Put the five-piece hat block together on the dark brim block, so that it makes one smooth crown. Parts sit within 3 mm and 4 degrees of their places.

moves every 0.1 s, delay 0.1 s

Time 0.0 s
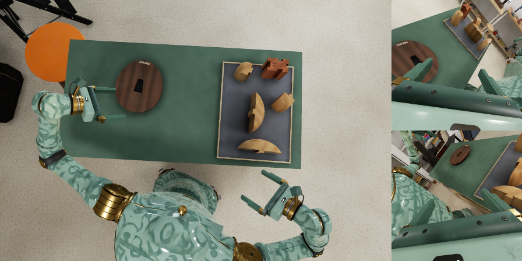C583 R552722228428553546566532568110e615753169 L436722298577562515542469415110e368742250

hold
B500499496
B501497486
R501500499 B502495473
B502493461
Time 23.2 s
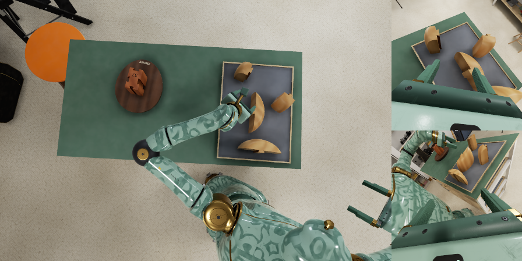C583 R641723220429553546567532567110e703753160 L556751309549575546568500427077e461716254

L552503502500495500500
L551505501500495500500
L551506500500495500500
L549507499500496500500
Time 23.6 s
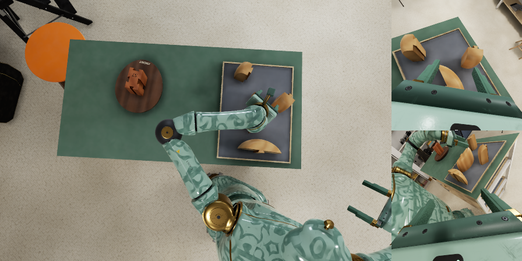C583 R641723220429553546567532567110e703753160 L579753310545575549574500432077e480713271

L542508498500496500500e545497519
L532509498500497501500e535498513
L520508498e522499507
L510506499500499500500e510501503
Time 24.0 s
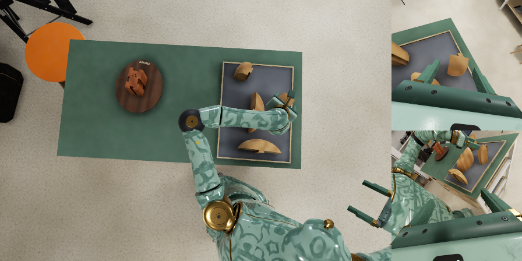C583 R641723220429553546567532567110e703753161 L596757309541576551577501436077e499712280

L503504499
hold
hold
hold
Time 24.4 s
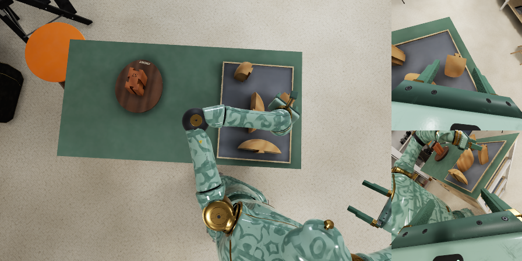C583 R641723220429553546567532567110e703753160 L597758309541576551577501437077e503712281

hold
hold
hold
L499499500
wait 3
L501504501
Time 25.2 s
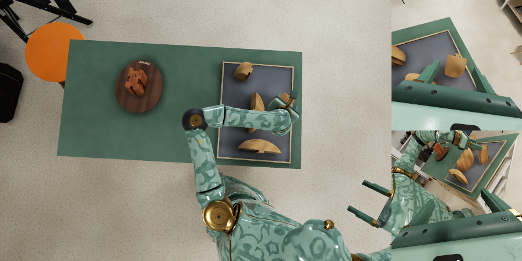C583 R641722220429553546567532567110e703753160 L597758309541576551577501437077e502712281

L502509503
L504514506
L506519508
L506520508
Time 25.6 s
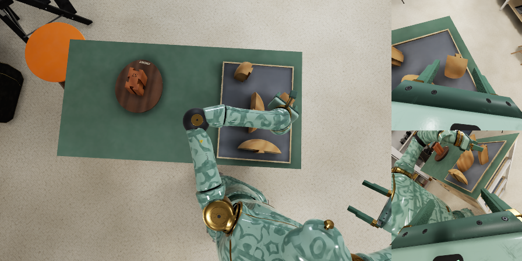C583 R641722220429553546567532567110e703753160 L598762311541576551577501437077e504715282

L505518507
L504512505
L502507502
L501503500
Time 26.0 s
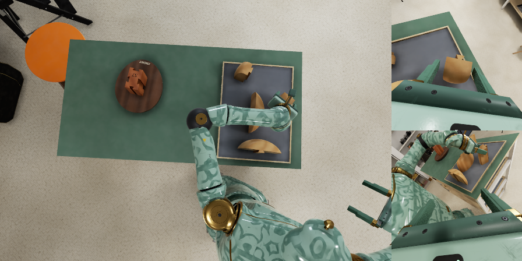C583 R641723220429553546567532567110e703753160 L601770314541576551577501436077e506719282

L500501500
hold
L499499500500500499460
L500499500500500499460
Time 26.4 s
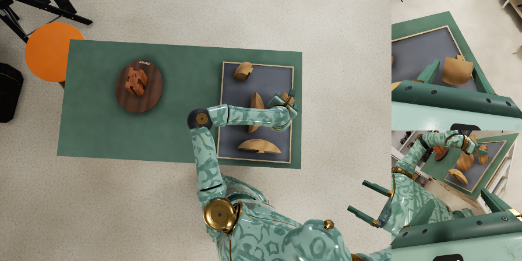C583 R641723220429553546567532567110e703753160 L601771314541576551577501436077e507720282

L500499499500500500460
L500500499500500500490
L500500499500500500490
L500500500500500500490
hold
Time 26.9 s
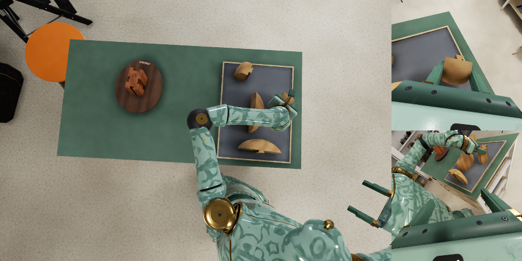C583 R641722220429553546567532567110e703753160 L601771314541575551577500437055e506720282

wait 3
L499493500
L498484500
L495470499
L490459499
